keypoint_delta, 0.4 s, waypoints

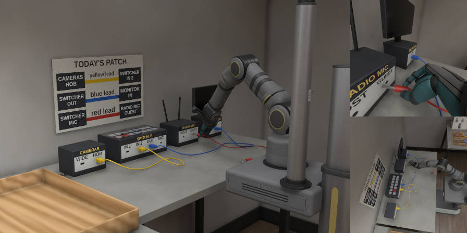R 127 471 1910, -48 79 38, 63 0 78, 1, tips 12 30 103, 17 49 105, 5 38 52. Base. Camera 522, 0 20 98, 100 0 0

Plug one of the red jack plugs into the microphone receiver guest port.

R497501501503500503498499496t507520492i500480491m500500501 B500500500
